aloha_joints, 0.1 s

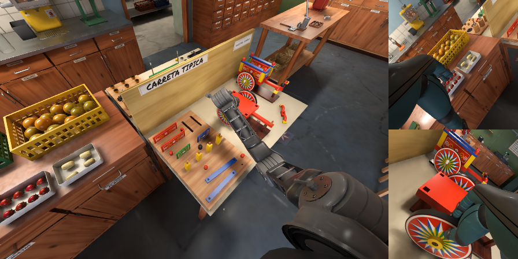R joints 10 28 16 98 -18 -101 66, 453 -614 986, 0 -12 -99, -2 -99 12, 6, tips 16 34 125, 21 54 126, 4 55 126, -12 54 122. L joints 39 77 5 113 97 -98 2, 420 401 1342, 0 0 -100, -88 47 0, 96, tips 15 12 123, 21 -106 124, 4 -106 125, -13 -107 122. Torso joints 529. Base. Head -48 55. Camera 209 -53 1603, 39 -43 -81, -74 -67 0
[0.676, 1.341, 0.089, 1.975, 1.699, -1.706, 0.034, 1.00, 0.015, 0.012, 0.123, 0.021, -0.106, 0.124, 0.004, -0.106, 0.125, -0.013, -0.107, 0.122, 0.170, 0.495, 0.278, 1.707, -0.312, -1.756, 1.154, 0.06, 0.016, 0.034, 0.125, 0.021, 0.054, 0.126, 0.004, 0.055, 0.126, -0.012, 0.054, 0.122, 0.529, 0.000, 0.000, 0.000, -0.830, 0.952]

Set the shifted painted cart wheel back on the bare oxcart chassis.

[0.676, 1.340, 0.089, 1.975, 1.699, -1.706, 0.035, 1.00, 0.015, 0.012, 0.123, 0.021, -0.106, 0.124, 0.004, -0.106, 0.125, -0.013, -0.107, 0.122, 0.173, 0.502, 0.285, 1.697, -0.308, -1.747, 1.149, 0.00, 0.020, 0.071, 0.106, 0.019, 0.024, 0.108, 0.005, 0.049, 0.123, -0.012, 0.050, 0.120, 0.529, 0.000, 0.000, 0.000, -0.830, 0.953]
